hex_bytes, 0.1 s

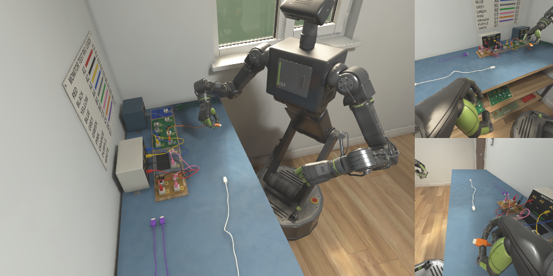R -19 786 1014, 48 85 -20, -40 1 -92, 4, tips 17 33 107, 21 59 109, 7 45 63, -10 43 56, -22 41 51. L 313 762 650, -7 86 50, 99 0 13, 15, tips 17 -26 107, 17 -68 108, 7 -44 74, -10 -40 66, -21 -39 60. Base. Camera 898, -6 65 76, 100 9 0

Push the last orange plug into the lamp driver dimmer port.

85B8D57FD82D7FA7B5FFF800800800800800800800800800800800800800800800800800800800800800D61800800800800800800800800800800800800800800800800800800
